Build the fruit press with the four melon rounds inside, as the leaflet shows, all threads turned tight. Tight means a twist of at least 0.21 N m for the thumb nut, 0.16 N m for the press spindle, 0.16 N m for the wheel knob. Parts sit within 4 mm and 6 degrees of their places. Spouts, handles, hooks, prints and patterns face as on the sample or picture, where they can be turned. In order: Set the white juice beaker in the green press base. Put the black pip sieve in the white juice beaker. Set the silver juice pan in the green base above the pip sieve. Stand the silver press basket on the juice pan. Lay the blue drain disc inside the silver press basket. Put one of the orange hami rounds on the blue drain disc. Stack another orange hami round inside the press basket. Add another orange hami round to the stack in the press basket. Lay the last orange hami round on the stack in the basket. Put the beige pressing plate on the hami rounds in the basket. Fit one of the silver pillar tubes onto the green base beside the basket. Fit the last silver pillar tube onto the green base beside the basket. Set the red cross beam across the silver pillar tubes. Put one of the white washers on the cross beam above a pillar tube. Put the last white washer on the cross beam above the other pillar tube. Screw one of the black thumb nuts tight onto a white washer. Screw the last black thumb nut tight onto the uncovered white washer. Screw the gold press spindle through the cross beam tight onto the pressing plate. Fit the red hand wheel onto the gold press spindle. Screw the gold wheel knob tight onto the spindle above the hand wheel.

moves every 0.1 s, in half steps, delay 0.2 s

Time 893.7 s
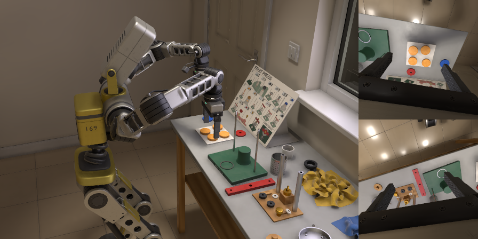C528 R532692584500600500474500597110e485641529 L527703683500600500474500597110e475664731

hold
R500496500 L500496500
R500484500e500484500 L500484500e500484500
R500468500e500466500 L500468500e500468500
R500456500e500458500 L500456500e500458500
R500448500e499456502 L500450500e500454497
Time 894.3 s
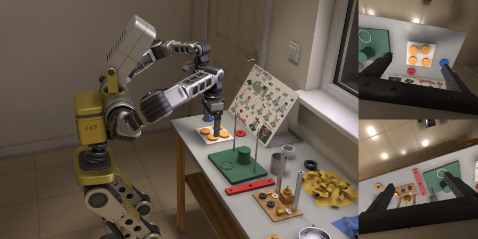C528 R532687584500600500474500597110e485637530 L527697683500600500474500597110e475661731

R500452500e499458502 L500452500e500456497
R500460500e500460500 L500460500e500462500
R500462500e500460500 L500462500e500462500
R500464500e500460500 L500462500e500460500
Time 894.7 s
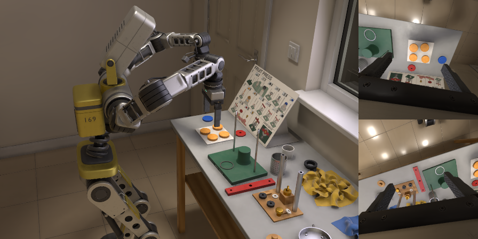C528 R532678584500600500474500597110e485628530 L527688683500600500474500597110e475651731

R500460500e500460500 L500460500e500460500
R500460500e500460500 L500460500e500460500
R500464500e501462498 L500464500e500462500
R500472500e502464497 L500472500e500466503
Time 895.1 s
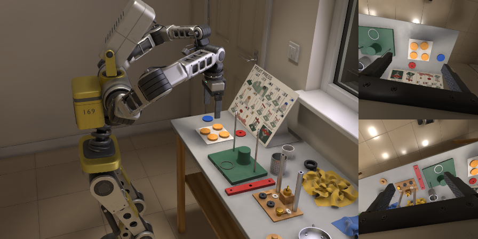C528 R532669584500600500474500597110e485619530 L527679683500600500474500597110e475642731

R500484500e502476497 L500486500e500478503
hold
hold
R500500500
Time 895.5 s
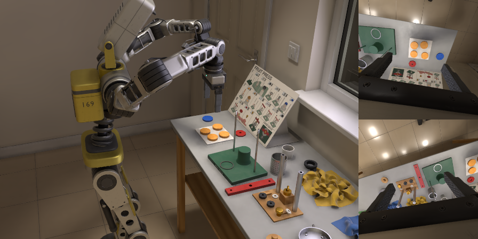C528 R532665584500600500474500597110e485614529 L527676683500600500474500597110e475638731

hold
hold
B500500494
B500500481
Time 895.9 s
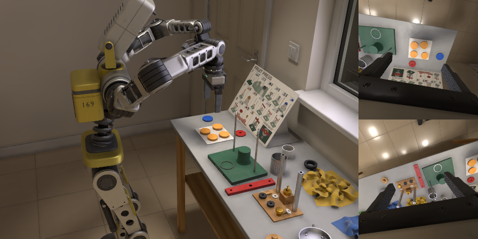C528 R532665584500600500474500597110e485614529 L527676683500600500474500597110e475638731

B500500465
R500500497 B500500451
R500500497 L501500496 B500500440
B500500434
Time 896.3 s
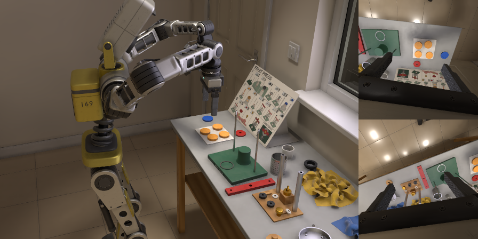C528 R526665571500600500486500599110e475614524 L533676670500600500486500599110e485638726

R498500499 B500500433
B500500437
B500500445
B500500458
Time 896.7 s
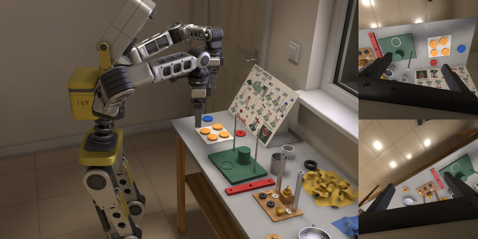C528 R513665552500600500506500600110e453614516 L539676647500600500506500600110e504638711

L500498503 B500500473
B501500488
R503500502 L502500504 B506500490
R503500502 B517500478
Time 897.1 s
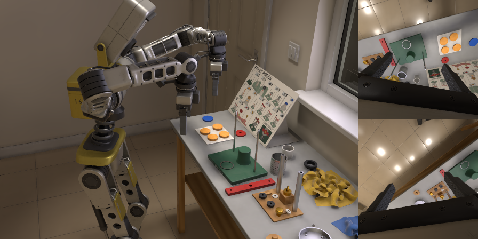C528 R507665545500600500513500599110e443614513 L540675639500600500513500599110e511637703

L502502497 B529499461
R504502495 B539498447
B545497438
B548497433
